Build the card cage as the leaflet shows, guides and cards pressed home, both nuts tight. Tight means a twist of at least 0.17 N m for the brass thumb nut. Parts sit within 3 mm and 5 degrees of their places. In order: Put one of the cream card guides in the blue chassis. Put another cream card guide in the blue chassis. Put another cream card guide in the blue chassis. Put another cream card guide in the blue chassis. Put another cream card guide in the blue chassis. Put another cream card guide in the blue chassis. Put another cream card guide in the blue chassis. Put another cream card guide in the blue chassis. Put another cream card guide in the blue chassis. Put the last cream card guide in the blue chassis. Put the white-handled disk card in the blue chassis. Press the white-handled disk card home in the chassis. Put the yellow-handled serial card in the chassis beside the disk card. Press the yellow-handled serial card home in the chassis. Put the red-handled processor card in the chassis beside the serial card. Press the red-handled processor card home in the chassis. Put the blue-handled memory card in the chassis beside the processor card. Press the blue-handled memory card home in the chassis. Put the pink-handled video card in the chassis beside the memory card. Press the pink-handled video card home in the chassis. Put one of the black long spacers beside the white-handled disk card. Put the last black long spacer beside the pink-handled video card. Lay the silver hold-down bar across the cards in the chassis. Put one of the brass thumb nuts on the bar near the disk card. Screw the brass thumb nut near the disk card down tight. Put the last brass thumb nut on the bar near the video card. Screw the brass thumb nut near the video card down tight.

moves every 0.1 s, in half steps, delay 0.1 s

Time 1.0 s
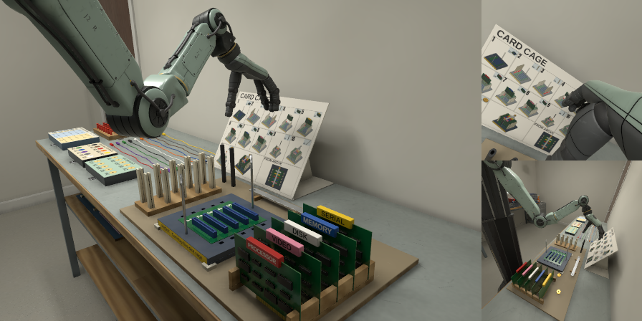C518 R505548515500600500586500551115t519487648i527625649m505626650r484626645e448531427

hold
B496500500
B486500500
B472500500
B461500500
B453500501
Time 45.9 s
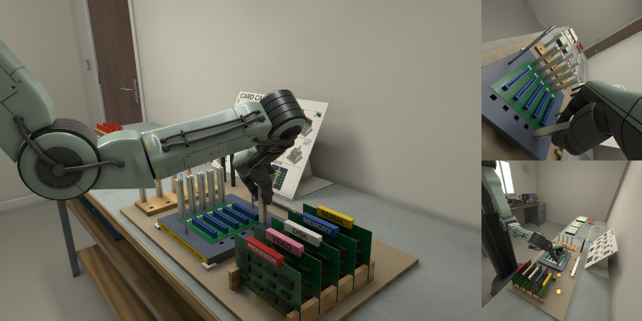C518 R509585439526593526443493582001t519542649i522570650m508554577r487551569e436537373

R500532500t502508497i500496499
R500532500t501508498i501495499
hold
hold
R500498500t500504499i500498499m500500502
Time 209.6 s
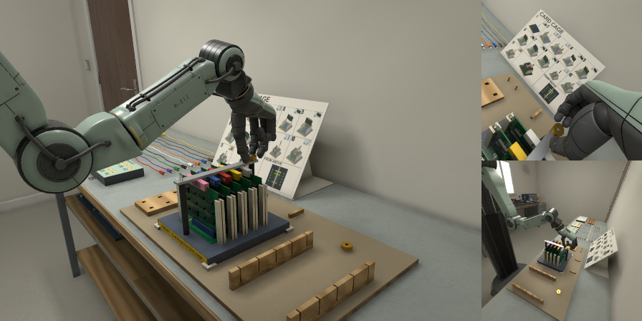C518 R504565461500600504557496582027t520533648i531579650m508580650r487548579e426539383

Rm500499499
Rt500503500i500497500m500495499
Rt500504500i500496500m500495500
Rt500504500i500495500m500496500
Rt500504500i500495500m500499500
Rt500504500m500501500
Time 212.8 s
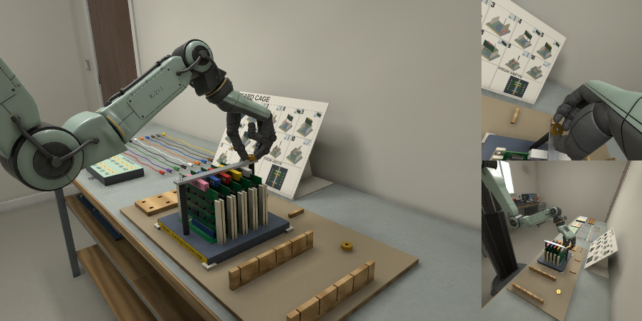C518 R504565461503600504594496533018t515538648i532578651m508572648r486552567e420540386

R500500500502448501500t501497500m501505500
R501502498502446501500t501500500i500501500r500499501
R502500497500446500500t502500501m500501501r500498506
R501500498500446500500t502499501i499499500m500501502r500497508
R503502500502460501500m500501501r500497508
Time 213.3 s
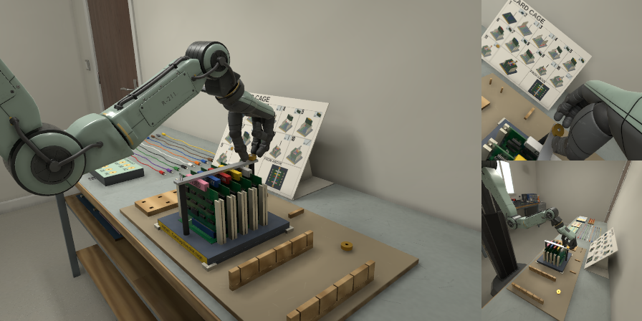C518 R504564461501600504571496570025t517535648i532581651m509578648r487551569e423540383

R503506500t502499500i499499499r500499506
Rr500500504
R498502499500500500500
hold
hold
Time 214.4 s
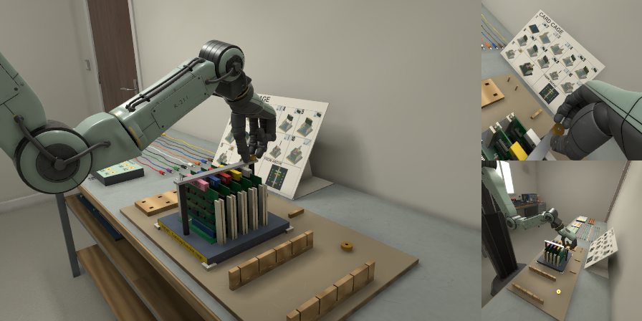C518 R504565461500600505557496582020t519536648i531576650m509575650r487549580e426539382

Rt500503500i500501500
Rt501508498i499495499m499495499r500500499
Rt503526490i498486495m499486494r500500497
Rt506541480i496477491m499479490r500500496
R500502500500504500500t506542479i496477490m499480490
R500500500500518500500r500500497
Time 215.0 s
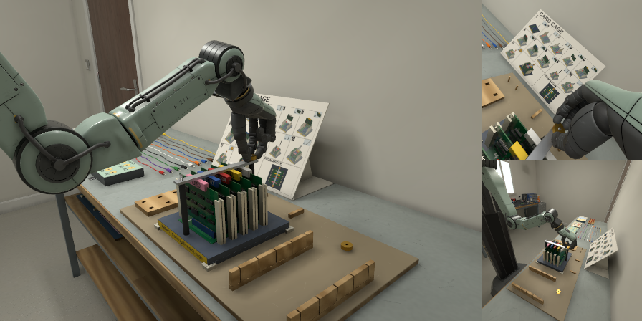C518 R504565461500600505558496581012t520542647i531573650m508573649r487549576e426539382

R500500500500532500500t504535484i497479492m499483492r500500497
R502500501500538500500t505532486i497481493m499484493r500500497
R503500500500540500500t505525490i497485495m499487495r500501497
R501500498498540499500t506519494i496490497m499490497r500501497
R501500498498540499500t507517495i496491497m499491497r500501497
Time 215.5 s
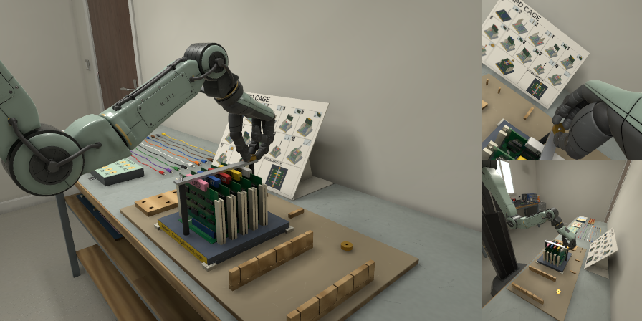C518 R503565461501600505582497557012t515542647i532571650m508574650r487550572e421540384

R502500497500540500500t508516495r500501497
R504502495500540500500t510515495i498493497m500491496r500501497
R503502492498540499500t512513496r500501498
R501502496498536499500t512514496r500501499
R500500500500522500500t510519494i497486495
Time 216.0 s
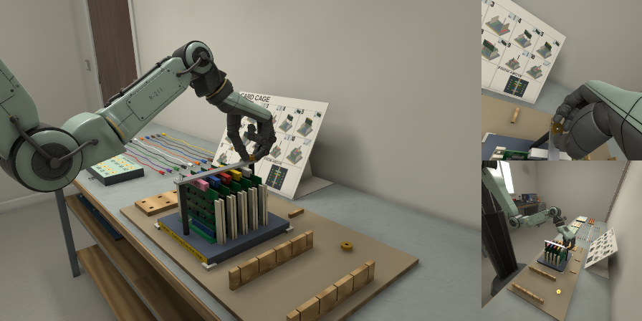C518 R504565460503600504596496527012t516541647i532574650m508570648r486551568e419540386

Rt510524491i496482494m499495498
Rt510525491
Rt512524491
Rt509517495i497487496m500497499
R500500503500496500500t502505499i499496499m500499500
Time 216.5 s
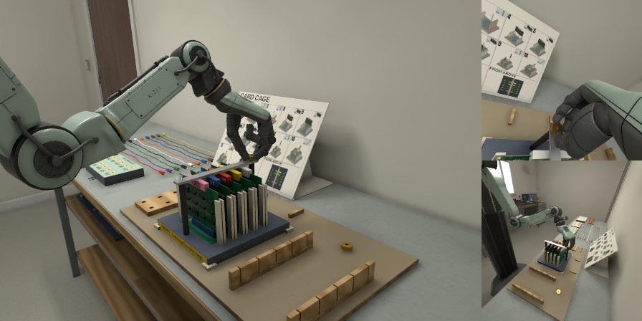C518 R504565460503600504598496521010t515542647i532574650m507569647r486551568e419540388

R501498506500492500500t500499500i500500499m500501500
R499498504500490500500t500499500i500501500
R499498504500490500500m500502500
R499496504500488500500t501500500i500501500
R499496502500484500500t501497500i500503500m500504500
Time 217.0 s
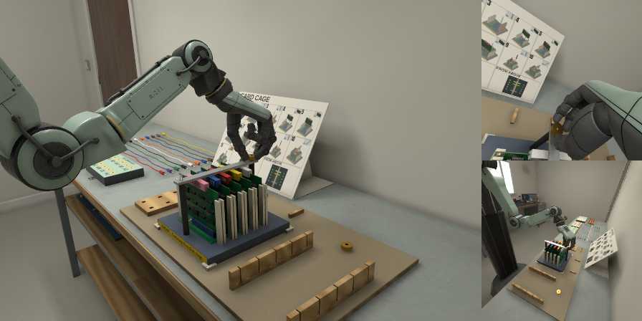C518 R504565461503600504595496530015t514539647i533576650m507571648r486551568e420540387

R500498500500470500500t502496500i500504500m501505500
R500500500500454500500t501497499
R501502498500446500500t500499500
R502502497502446501500t502499501i499500500m500502501r500498505
R501500498502446501500t503498501m500502501r500499506
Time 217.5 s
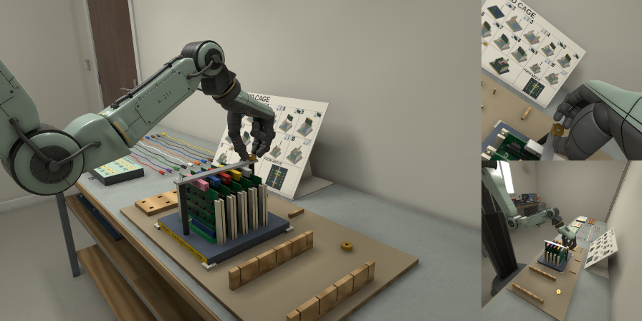C518 R504564461501600504578496563023t515536647i533580650m508576648r486551568e421540384

R501500498500452500500t503498501i499500500m500503502r500499506
R503504500500472500500t502498501r500499506
R500508500i499500500r500499506
Rt501499500r500499504
hold
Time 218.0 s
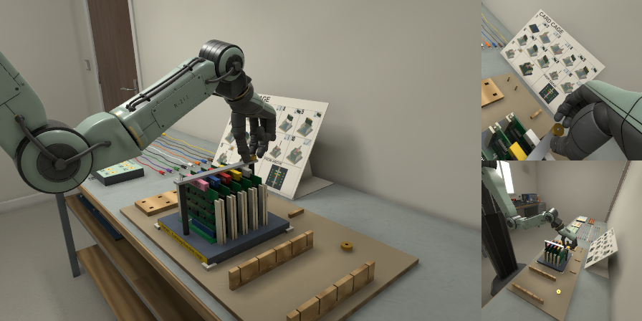C518 R504565461500600504557496582026t518534648i531580650m508579650r487549579e426539383

hold
Rt502499501
Rt501500501i500497500m500498500r500500501
Rt501504501i500494500m500495500
Rt501505500i500494500
Rt501506500i500494500m500495500
Rt501506498i499496498m500498498r500500499
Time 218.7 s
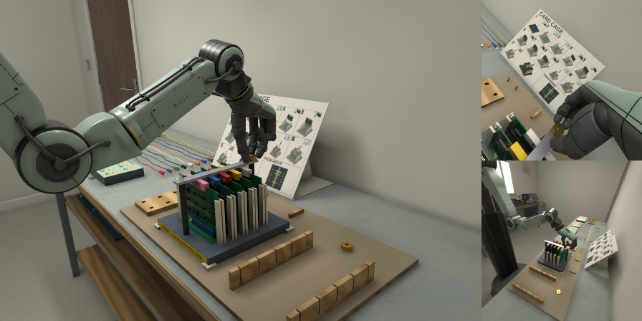C518 R504565461500600504557496582020t519536649i531576651m508575650r487549580e426539383

Rt502518494i498490496m500492496r500500497
R500504500500504500500t503526490i498487495m499489494r500500496
R500502500500518500500t504531487i498483494m499486494
R500502500500532500500t505539481i497478491m499481491r500500497
R500502500501538498500t506539481i496478491r500500497
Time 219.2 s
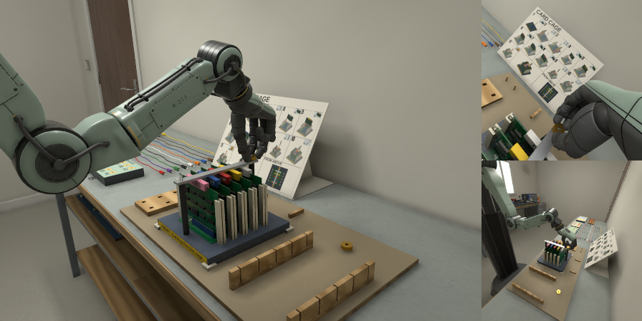C518 R504565461500600504562497578013t519541648i531573650m507573648r487549576e425539383

R502502501501540498500t507539481m499481491r500500497
R503502500500540500500t508536483i494481492m499482492r500501497
R503502500500540500500t509533486i495483494m500483493r500501497
R504502498498540499500t511528489i496485495m501486494r500501497
R504502495498540499500t513525491i497488496m500487495r500501497
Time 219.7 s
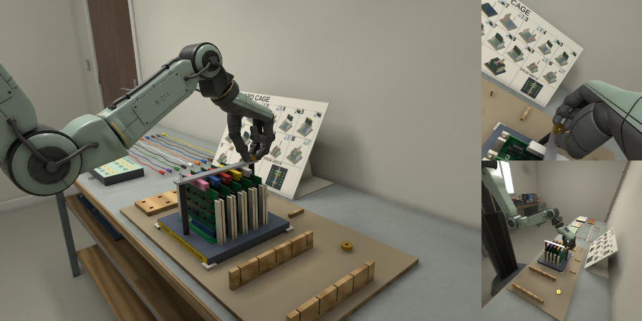C518 R503565461502600505588496548011t512542647i532570649m507574650r487550571e420540385

R504504495500540500500t514520493i496491496m500488495r500501497
R502504494499538502500t514516495i496493497m500490496r500501498
R501502496500524500500t514513497i497492497m500492497r500501499
Rt512512497m500497499
Rt513517495i497485495m500496498
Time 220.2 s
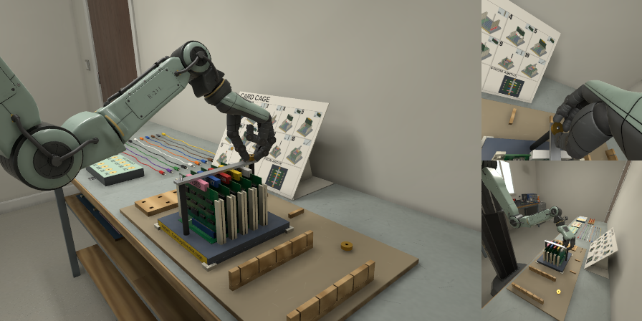C518 R504565460503600504598496522011t515542647i532575650m508570648r487551568e419540387

Rt513518494i497484495
R500502503499500502500t509513497i497489497m500497499
R499500504499496502500t503504499i499497499m500499500
R501500506500492500500t500499500i500501500m500501500
R499500504500490500500
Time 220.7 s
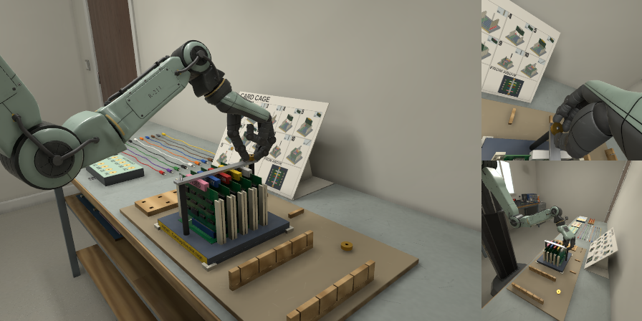C518 R504565460503600504597497523012t515542647i532575651m508570648r487551568e419540388

R499498504500490500500t501499500i500501500m500501500
R499498504501488498500t501499500i500501500m500502500
R499498504501484498500t501497500i499504500m500504500
R499498502500468500500t503494501m500508501r500498504
R499498502500452500500t505493501m500508501r500499506
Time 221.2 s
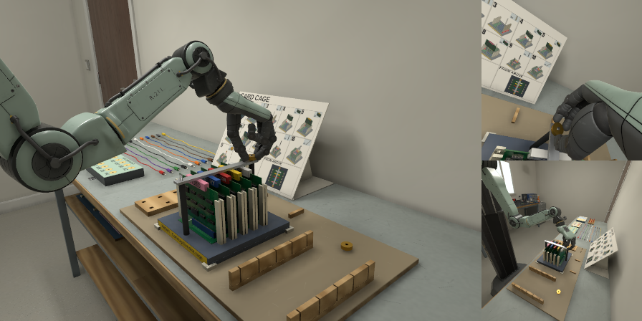C518 R504565461503600504593496536019t514538647i532578651m508574648r487551568e420540385

R500498500502446501500t504496501i499500499m500507501r500499506
R504500498502446501500m500502501r500499507
R504500498500446500500m500499500r500499506
R501500498500452500500m500498500r500499504
R500502500502472501500r500499502
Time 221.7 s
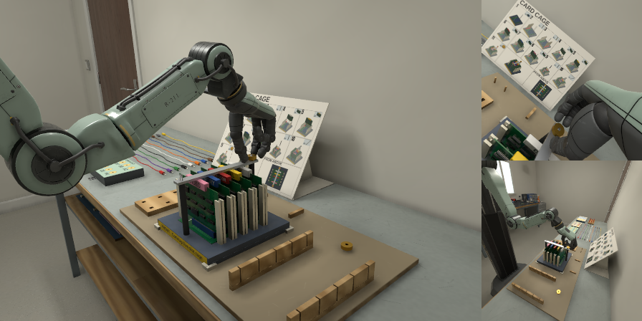C518 R504565461501600504567496574028t519533649i531579650m508580650r487549577e424540383

R500504500
Rt501500500r500500501
Rt501500500
hold
hold
Rt501501500i500499500m500499500
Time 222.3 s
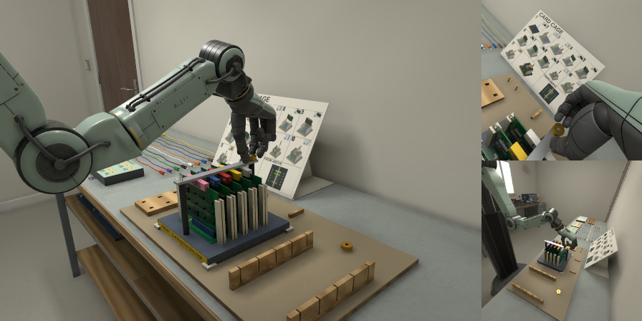C518 R504565461499600505557496582027t519533648i530579650m508579649r487548580e426539382

Rt500504500i500496500m500496500
hold
Rt500504500i500496500m500496500
Rt500504500i500496500m500496500
Rt500504500i500501500m500501500
Rt500499500i500499500m500499500
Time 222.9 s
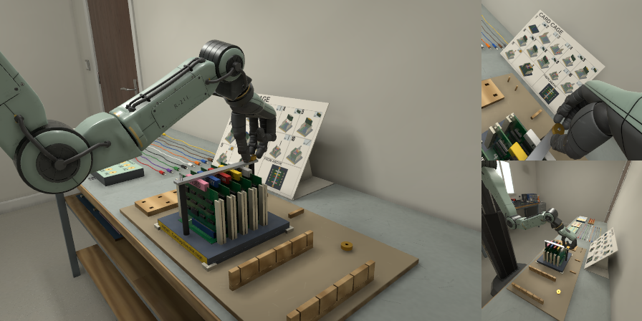C518 R504565461499600505557496582018t519538649i531575650m508575650r487548580e426539382

Rt502518494i499490497m500491496r500500498
Rt504535485i497481493m499482492r500500496
Rt506545477i496476490m499477488
R500502500500504500500t506543478m499479489r500500496
R500502500500518500500r500500497
R499502502500532500500t505541480i496478491m496480490r500500497
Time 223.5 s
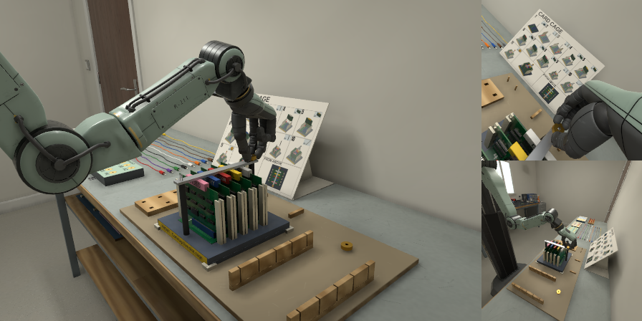C518 R504565461499600505560496580013t520541648i531573649m510573649r487549575e425539382

R500502500498538499500t505537482i497480492m497482491r500501497
R501502498498540499500t506533486i497483494m499484493r500501497
R503502500500540500500t508528488i497485494m501485493r500501497
R503502500500540500500t508525490i496487495m499486494r500501497
R502502497500540500500t509523492i496489496m499487495r500501497
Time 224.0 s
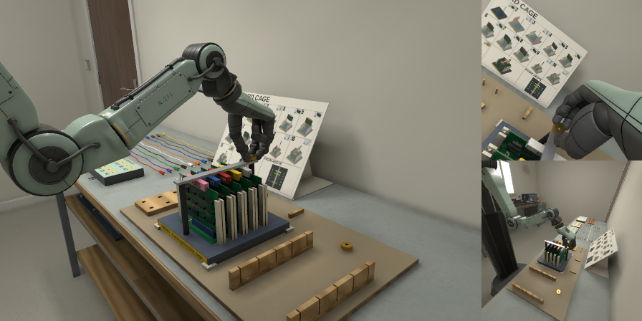C518 R503565461501600505584497554012t514542647i532571649m509574649r487550570e421540384

R502502497498540499500t511521493i497490497m499486494r500501498
R504504495498542499500t513521493r500501499
R502504494500538500500t514521493m499486494
R500502500500522500500m500493497
Ri496486495m500497499
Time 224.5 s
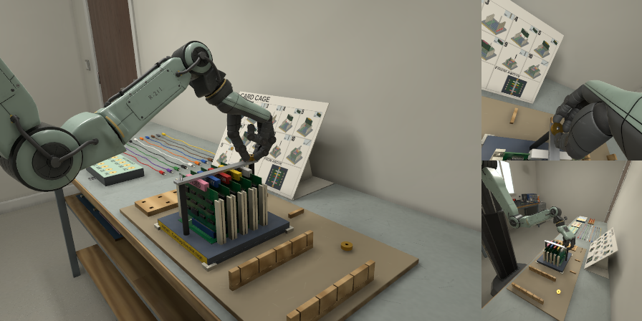C518 R504565460503600504597496524010t515542647i532574650m508568647r487551568e419540387

Rt512520494
hold
R502502501500504500500t513520493i496485494
R500502503500518500500t514519493i497487495
R499504504500530500500t514518494m500497499
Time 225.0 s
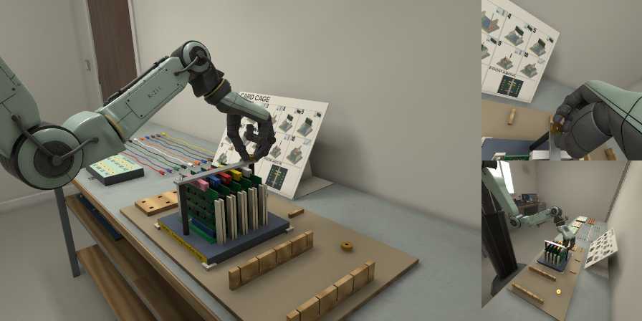C518 R504565460503600504598496519010t515542647i532575650m508568648r487551568e419539389

R499504504500534500500i497485495
R499504504500532500500t516520493i496484494m500496498
R498504506500520500500t517521493m500495498
Rt517520493i496483494
Rt517520493m500499500
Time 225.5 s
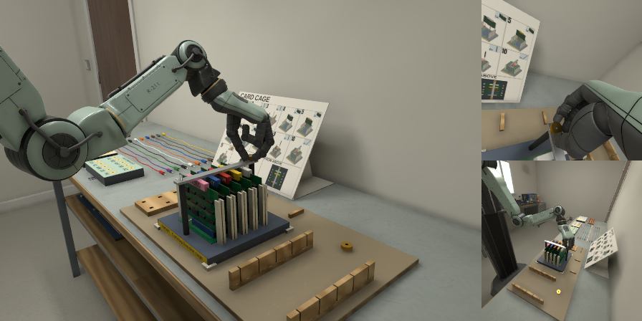C518 R504565460504600503600496496009t514543647i531575650m508567647r487551568e420538392

hold
R500502510t512514496i498487496
R500502510500494500500t504504499i499496499
R502500511500490500500t500499500i500501500
R500498510500490500500m500501500
R500498510502490501500t501500500i500501500m500502500
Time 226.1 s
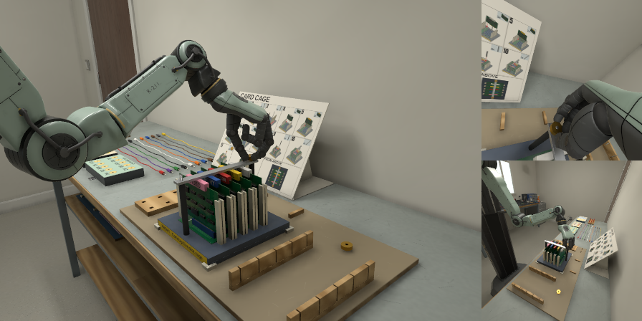C518 R504565460504600503600496499010t514542647i531576650m508565647r487551568e420538392

R501498508502488501500t502499500
R500498507501482498500t502497500i500503500m501505501
R500498507501460498500t504494500i500505499m501512502r500499504
R500498507502438501500t505493501i500503499m501515503r500499506
R500498507502430501500i500501500m501517505r500499506
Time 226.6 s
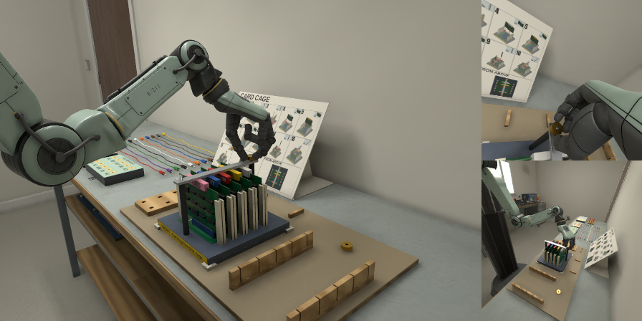C518 R503565461503600503597496524021t516537647i531581650m508572647r487551570e420540387

R502500501500432500500t502498501i500498500m500511503r500499506
R503498500502432501500m500501501r500499506
R504498498502432501500m500496500r500499505
R504500498503444500500m500495499
R502502501503470500500
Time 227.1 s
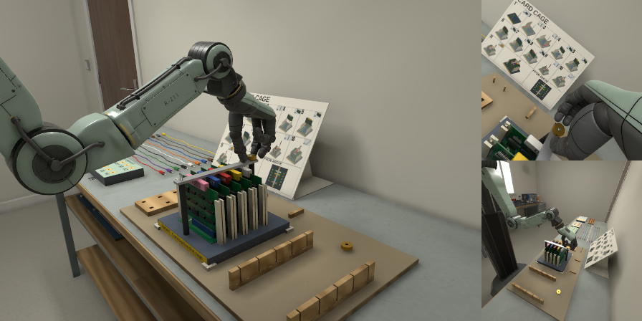C518 R504565461500600504568497574029t519533648i531580650m508582650r487549579e424540383

hold
hold
R500506500
R501508498t501500501
hold
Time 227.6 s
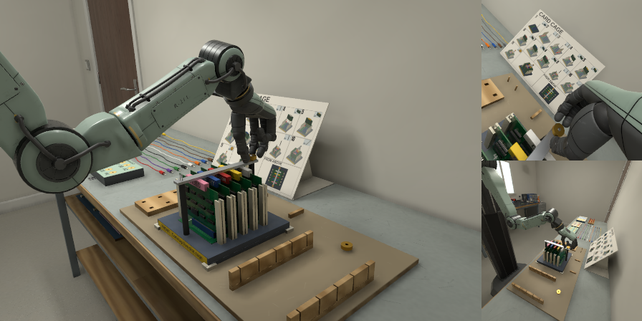C518 R504565461500600505557496582027t519533648i531579650m508580650r487549580e426539383

R500508500t501499501
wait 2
R499506502t500503500i500497500m500497500
R499504502t500505500i500496500m500496500
Ri500496500m500496500
Rt500505499i500496500m500496500
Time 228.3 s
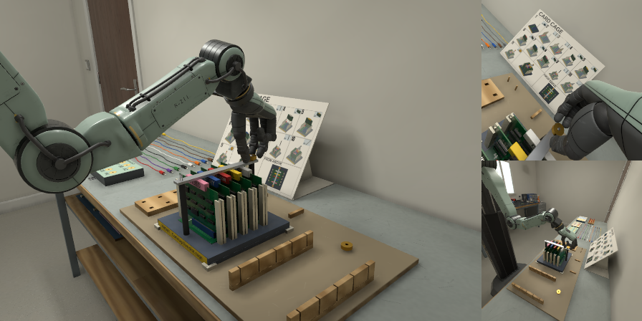C518 R504565461499600505557497582023t519535649i531577650m508577650r487549580e426539383

Rt500501499i500501500m500501500
R500504500500502500500t501514496i499495498m499495498r500500499
R500504500500516500500t503530488i498486495m499487494r500500496
R499502502500534500500t506544479i497478492m499479490
R499502502501542498500t507544477i496477491m499480490r500500496
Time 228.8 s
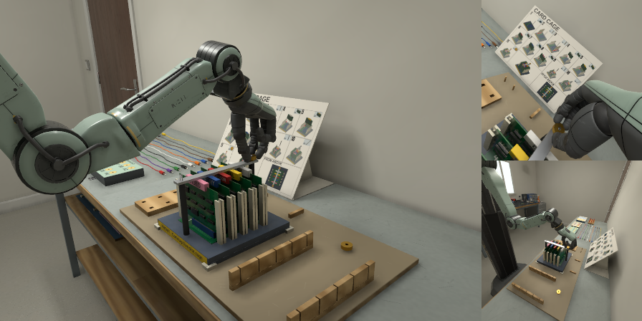C518 R504565461499600505564497577013t519541647i531574649m508573648r487549577e425539383

R500500503501542498500r500500497
R500500503498542499500t510541480i496480492r500500497
R503502500498542499500t512537483i497483493m499481491r500501497
R503502500500542500500t513532486i497486495m500484493r500501497
R503502500500542500500t513527489i496490496m500487494r500501497
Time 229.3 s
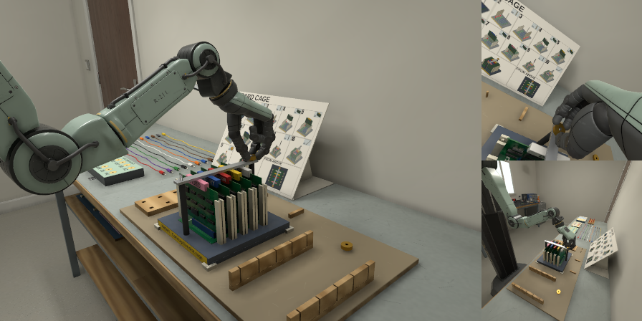C518 R503565462502600505590496542011t512543647i532570648m507575649r487550572e420540385

R503502500500544500500t515522492i496493497m500488495r500501497
R501502498498542499500t516519495i497494498m499489496r500501497
R500502503498526499500t516517495m500492497
Ri497489497m500496498r500501499
hold
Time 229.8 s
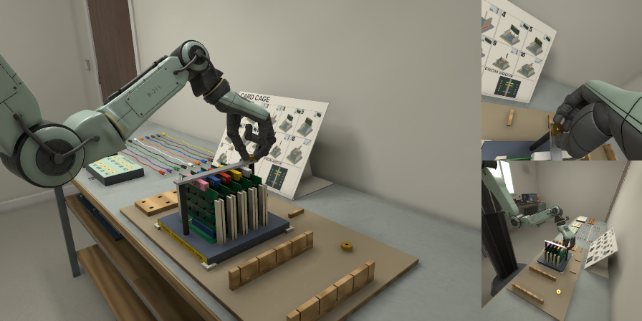C518 R504565461503600503599496516011t513542647i531574649m508570648r487551568e419539389

Rt516517495m500497499
R500502503502502501500t516518494i498488496m500496498
R501502506502512501500t517519494
R500502507500524500500
R498502509500530500500t518520493i497487495
R500502510500530500500
